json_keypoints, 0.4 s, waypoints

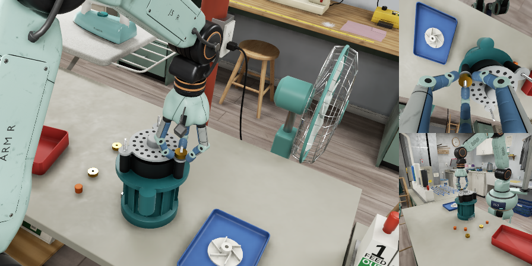R 374 -231 213, 0 0 -100, 56 83 0, 28, tips 0 -23 147, 18 12 147, -19 11 146. Base. Camera -286 -227 733, 82 -4 -58, 4 -99 13
{"arm": {"points": [374.0, -230.1, 333.3, 361.1, -250.7, 213.4, 387.9, -210.7, 213.3], "thumb": [0.0, -22.5, 146.7], "index": [18.5, 12.0, 146.7], "middle": [-18.8, 10.7, 146.1]}, "base": [0.0, 0.0, 0.000]}

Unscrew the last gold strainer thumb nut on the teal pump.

{"arm": {"points": [373.8, -230.3, 333.3, 349.9, -231.0, 213.2, 398.7, -230.2, 213.4], "thumb": [0.0, -22.1, 146.6], "index": [19.1, 12.0, 146.7], "middle": [-19.5, 11.5, 146.1]}, "base": [-0.2, -0.1, 0.000]}
